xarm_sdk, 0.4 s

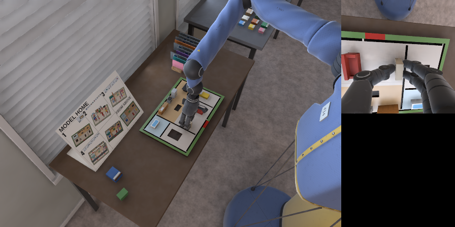R 632 -200 57, 3 11 -99, 28 95 11, 15, tips 0 -18 176, 15 19 178, -15 20 178. Base. Camera 526 592 1285, 14 -55 -82, -97 -26 1
arm.set_servo_cartesian([632.2, -200.0, 57.2, 173.6, -0.2, 163.7])
arm.set_gripper_position(86)
arm.move_thumb(0.0, -18.5, 176.5)
arm.move_index(15.2, 19.4, 177.9)
arm.move_middle(-15.2, 19.6, 177.6)
base.move(0.0, 0.0, 0.0)

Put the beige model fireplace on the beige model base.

arm.set_servo_cartesian([632.4, -200.0, 57.1, 173.6, -0.2, 163.7])
arm.set_gripper_position(230)
arm.move_thumb(0.0, -32.3, 176.4)
arm.move_index(15.2, 31.2, 177.9)
arm.move_middle(-15.2, 30.9, 177.6)
